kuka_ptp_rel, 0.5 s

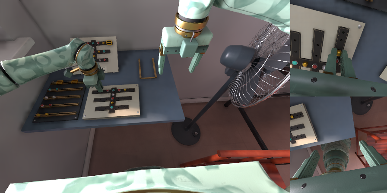R joints 104 35 -80 113 -124 125 35, 421 -128 242, 0 0 -100, 0 -100 0, 90. L joints 82 37 -87 90 -133 100 -67, 523 190 40, 0 -1 -100, 100 0 0, 10. Torso joints 310. Base. Camera 148 -6 505, 55 -4 -83, -8 -100 0

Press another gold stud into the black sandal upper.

L: PTP_REL {A1 -0.45, A2 -0.26, A3 -0.10, A4 -0.57, A5 -0.08, A6 -0.57, A7 0.01}
L: GRIP(0.4)
